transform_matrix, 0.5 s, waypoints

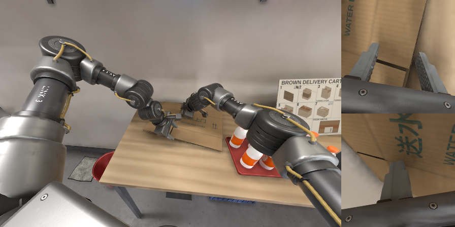R 697 180 42, 45 45 -77, -85 -5 -53, 0. L 519 177 42, 40 -32 -86, -91 -5 -41, 56. Base. Head 22 39. Camera 130 33 498, 72 30 -63, 38 -92 0
right matrix: 0.276 -0.847 0.454 0.697 -0.892 -0.050 0.450 0.180 -0.358 -0.529 -0.769 0.042; gripper: 0.000
left matrix: -0.082 -0.912 0.401 0.519 -0.946 -0.055 -0.318 0.177 0.312 -0.405 -0.859 0.042; gripper: 0.056
base: 0.000 0.000 0.000
head: 0.391 0.675

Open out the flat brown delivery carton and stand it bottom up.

right matrix: 0.275 -0.846 0.457 0.698 -0.892 -0.048 0.449 0.181 -0.359 -0.531 -0.768 0.023
left matrix: -0.091 -0.904 0.417 0.528 -0.946 -0.052 -0.320 0.177 0.311 -0.424 -0.851 0.035; gripper: 0.052
